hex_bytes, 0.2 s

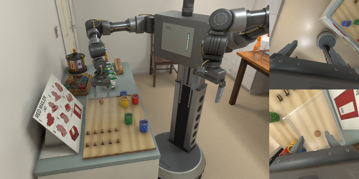R -215 671 1038, -2 100 -9, -99 -1 13, 72. L 288 443 694, 0 100 0, -55 0 84, 110. Base. Camera 801, -1 52 85, 100 1 0

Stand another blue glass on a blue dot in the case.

9415E081980E7E072158A800800800800800800000800800800
